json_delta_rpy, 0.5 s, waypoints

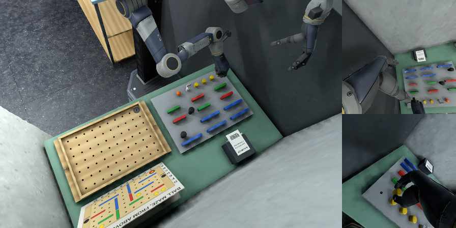R 443 113 92, 0 0 -100, 100 3 0, 16, tips 15 30 124, 24 61 126, 6 61 125, -10 40 59, -21 40 54. L 648 98 464, -30 -29 -91, -93 -13 34, 96, tips 15 12 123, 21 -106 124, 4 -106 125, -13 -107 122, -28 -104 102. Base. Camera 736 -574 1035, -25 29 -92, 62 78 8

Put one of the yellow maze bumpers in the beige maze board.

{"right": {"position": {"x": 28.7, "y": -113.7, "z": 24.2}, "rotation": {"roll": -0.2, "pitch": 0.0, "yaw": -15.0}, "grip": 0.01, "thumb": {"thumb_x": 1.0, "thumb_y": 12.1, "thumb_z": -3.0}, "index": {"index_x": -1.0, "index_y": -6.0, "index_z": -2.0}, "middle": {"middle_x": 0.0, "middle_y": -6.0, "middle_z": -2.0}, "ring": {"ring_x": -1.0, "ring_y": 1.9, "ring_z": -2.9}, "little": {"little_x": -0.3, "little_y": 1.9, "little_z": -2.7}}, "left": {"position": {"x": 0.1, "y": -0.6, "z": 0.1}, "rotation": {"roll": 0.1, "pitch": 0.0, "yaw": 0.0}}, "base": {"forward": -0.1, "left": 0.0, "turn_left": 0.0}}
